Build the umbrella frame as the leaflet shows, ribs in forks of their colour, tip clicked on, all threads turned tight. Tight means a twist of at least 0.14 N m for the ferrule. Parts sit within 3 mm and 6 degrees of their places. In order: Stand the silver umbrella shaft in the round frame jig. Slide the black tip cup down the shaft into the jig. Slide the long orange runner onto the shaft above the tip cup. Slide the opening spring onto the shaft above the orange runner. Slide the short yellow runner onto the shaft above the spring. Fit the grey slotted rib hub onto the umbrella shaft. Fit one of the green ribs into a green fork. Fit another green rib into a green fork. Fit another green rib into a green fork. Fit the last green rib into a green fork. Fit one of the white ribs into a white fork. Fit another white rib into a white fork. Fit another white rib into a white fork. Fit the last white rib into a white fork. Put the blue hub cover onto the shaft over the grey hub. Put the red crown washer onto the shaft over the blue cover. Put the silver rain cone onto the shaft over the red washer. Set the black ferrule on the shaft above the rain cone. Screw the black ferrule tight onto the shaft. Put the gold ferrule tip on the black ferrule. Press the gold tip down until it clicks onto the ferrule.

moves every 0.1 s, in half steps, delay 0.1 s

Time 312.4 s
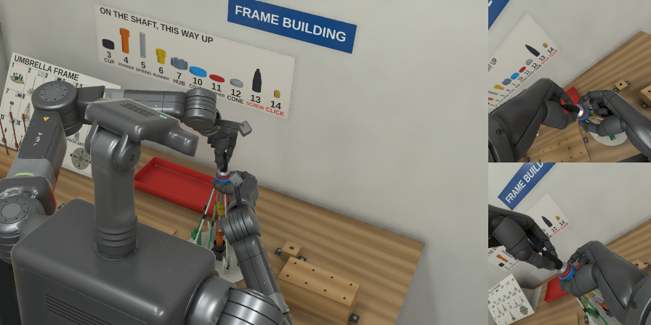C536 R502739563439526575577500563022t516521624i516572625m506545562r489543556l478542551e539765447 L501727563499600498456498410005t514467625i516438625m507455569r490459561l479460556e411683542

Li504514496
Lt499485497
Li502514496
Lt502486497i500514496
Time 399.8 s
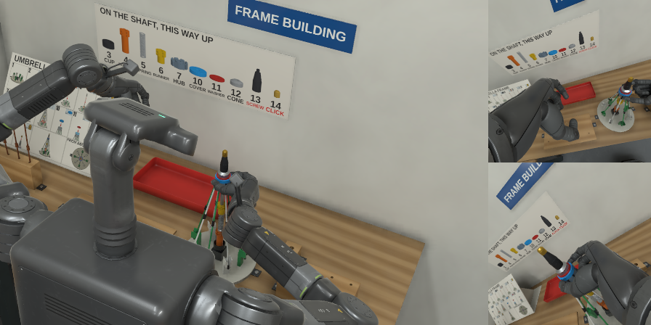C536 R503740563439526575578500563026t515519625i516574626m506546563r490543556l478542551e565742454 L451705569531594489472499404033t514486611i517420612m506457573r490459564l478460558e364699528

Rm500498507r500498506 Li499500500
Rt500496500i499504500m500498507r500499505l501498506 Ll501501501
Rm500499507r500499503
Rr500500502 Lt500499501i500501500
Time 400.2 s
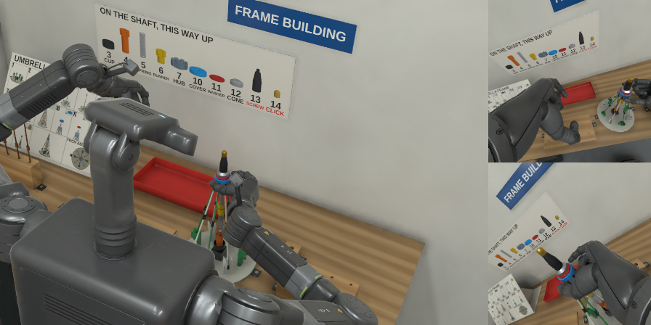C536 R503740563439526575578500563035t515512625i516581626m506543569r490541561l478540554e565742454 L451705569531594489472499404037t515489610i515418612m506457574r490459565l479461560e364699528

Rr500500502l500500502
Rm500501502r500500502l500500502
Rr500500502
R503496495m500500501r500500502l500500501
R506494489
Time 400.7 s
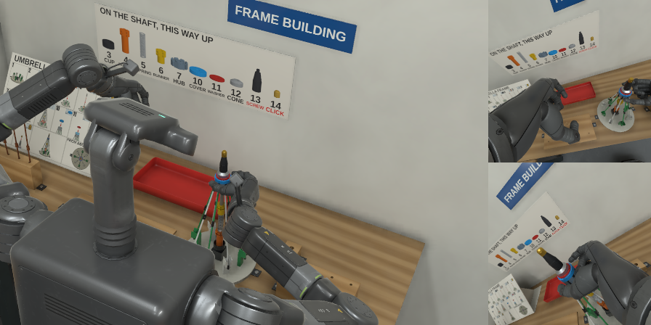C536 R503740563439526575578500563036t515512625i515581626m506544574r490541564l479539559e565742454 L451705569531594489472499404036t515488611i515418612m506457574r490459566l479461560e364699528

R514492481r500499501
R522490472r500499501
R528486463
R533484460e534482464
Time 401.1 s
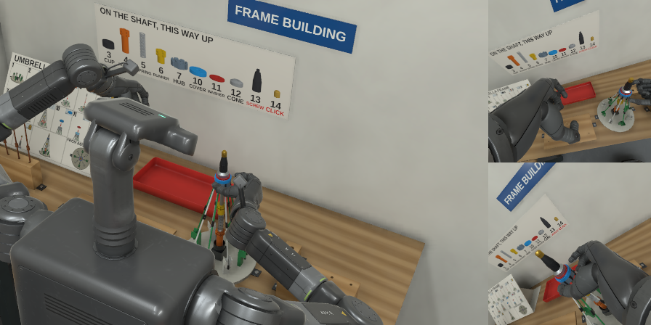C536 R505739559439526575578500563035t515512625i515581626m506543574r490540566l478539559e567742451 L451705569531594489472499404036t515488611i515418612m506457574r490459566l479461560e364699528

R538484455497498497500
R545484452491494492500
R552482448486488487500
R557480443483484482500e567418443
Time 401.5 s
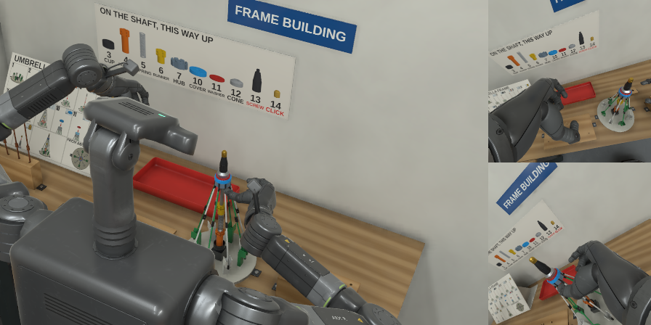C536 R512736551439528574577500564035t515512625i515581626m506543574r490540566l478539559e576736443 L451705569531594489472499404036t515488611i515418612m506457574r490459566l479461560e364699528

R562480438482482478500e565404436
R562482438480482477500
R560482441478482479500
R555482444480482479500
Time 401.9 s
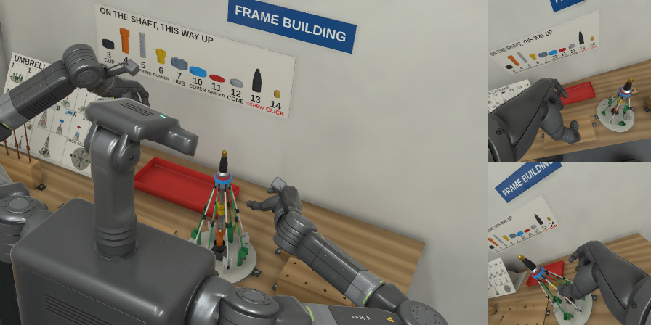C536 R526733537436548560568498573035t515512625i515581626m506543574r490540566l478539559e589717429 L451705569531594489472499404036t515488611i515418612m506457574r490459566l479461560e364699528

R547484455483484482500
R531490468488490487500
R518494483493494494500
R506498493
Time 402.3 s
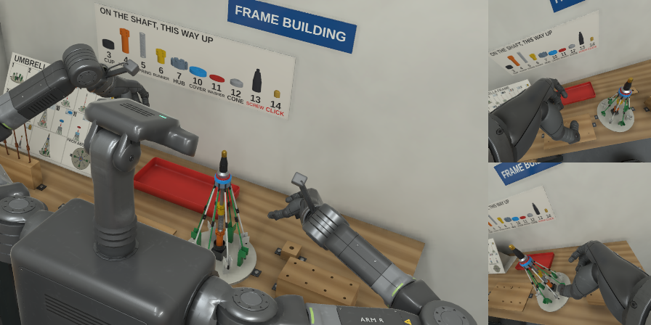C536 R535731528438562548560499580035t515512625i515581626m506543574r490540566l478539559e593705418 L451704568531594490472499404036t515488611i515418612m506457574r490459566l479461560e364699528

R500498498
hold
hold
R500498498
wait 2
R500500500 L498498500
hold
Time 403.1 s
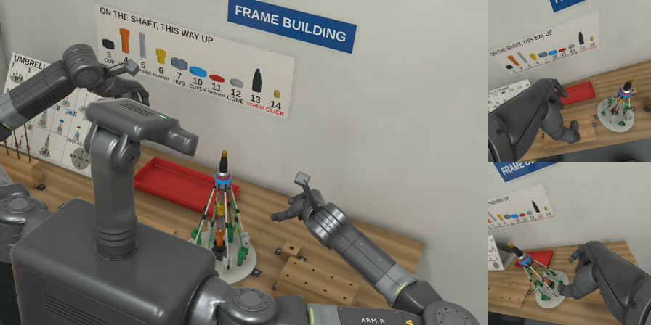C536 R537731526438564545559500581035t515512625i515581626m506543574r490540566l478539559e593704417 L451705568531594490472499404036t515488611i515418612m506457574r490459566l479461560e364699528

hold
hold
hold
hold
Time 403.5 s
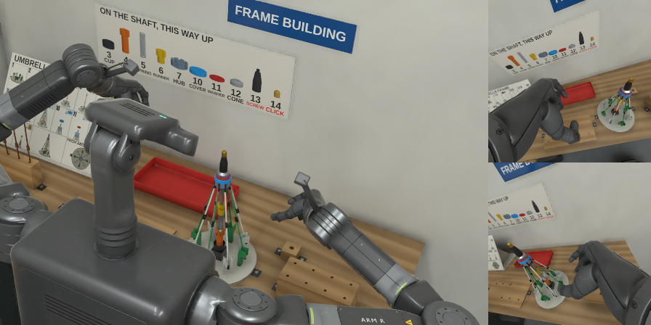C536 R537731527438564545559500581035t515512625i515581626m506543574r490540566l478539559e593704417 L451705569531594490472499404036t515488611i515418612m506457574r490459566l479461560e364699528

hold
hold
hold
hold
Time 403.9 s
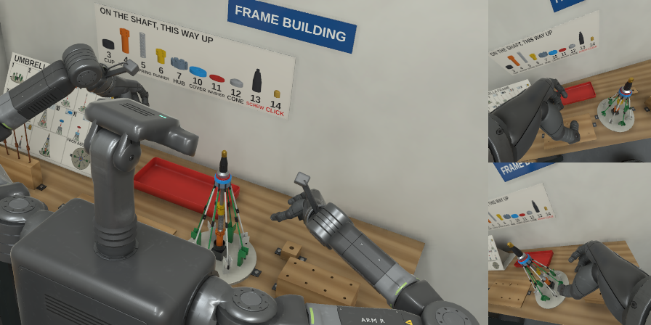C536 R537731527438564545559500581035t515512625i515581626m506543574r490540566l478539559e593704417 L451705569531594490472499404036t515488611i515418612m506457574r490459566l479461560e364699528

done
